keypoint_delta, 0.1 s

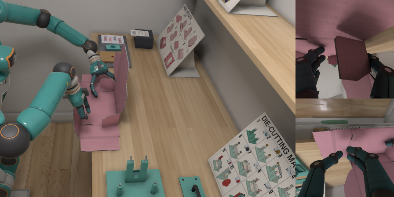R -146 793 869, 27 94 20, -22 -14 96, 9, tips 0 -13 145, 12 13 146, -12 13 147. L -88 870 1135, 45 55 -71, 88 -13 45, 99, tips 0 59 145, 12 -58 147, -12 -58 147. Base. Camera 1723, 8 62 78, 99 -13 0

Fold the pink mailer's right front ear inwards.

R450511472515496495513496504t500499500i500500500m500500499 L498511498498499503508504506t500498500i500501501m500500500 B500500500
